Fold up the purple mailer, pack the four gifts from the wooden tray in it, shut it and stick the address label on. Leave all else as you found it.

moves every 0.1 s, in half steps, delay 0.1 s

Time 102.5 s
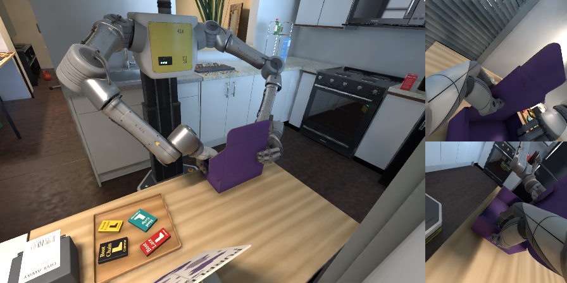C532 R498632405500600501582500558015t518546632i525578635m507577635r489576632e409534392 L552616410416518449448500585004t515471634i524452634m504451634r489448632e581552525

R461452478t496476502i500513501m500512501r500510500 Lt503471490
R444474467t497482501i500511501m500511501r500510500 Lt503471490
R438480465t498486500i500511500m500511500r500511500 Lt502471490
R433488452502492499500t498488500i500510500m500510500r500510500 L496498502t502471490
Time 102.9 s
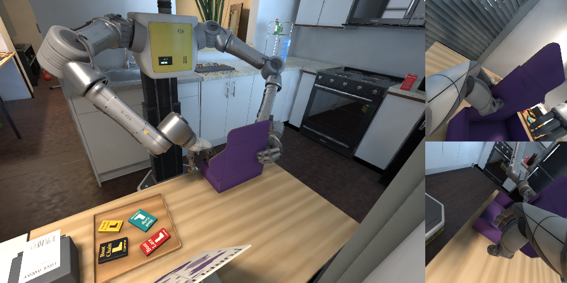C532 R490622400500600501582500558059t513519634i525595636m507592636r489589632e402524390 L552616410416518449448500585004t515471634i524452634m507451634r489449632e581553524

R427502435500482500500i500506500m500506500r500506500 Lt502471490m499509494
R421512420500476500500i500501500m500502500r500501500 Lt502471490
R419514416500474500500i500498500m500499500 Lt502471490
R419514416500474500500i500497500m500498500r500498500 Lt502471490
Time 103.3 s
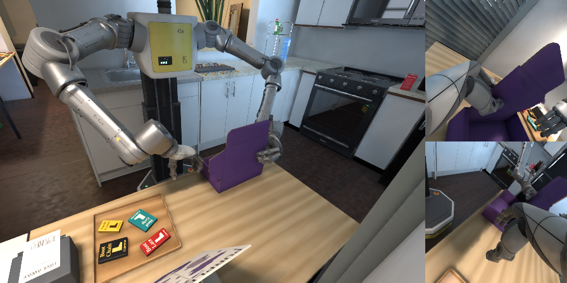C532 R475623386500600501574499568076t512509634i525602635m507599636r489596632e392526390 L552616410416518449448500585004t515471634i524452634m505451634r489449632e581553525

R418514419498474501500m500497500r500498500 Lt502471490
R420514418498474501500i500497500m500497500 Lt502471490m501510494
R420514418498474501500m500497500 Lt502471490
R422514417498474501500i500497500m500497500 Lt502471490
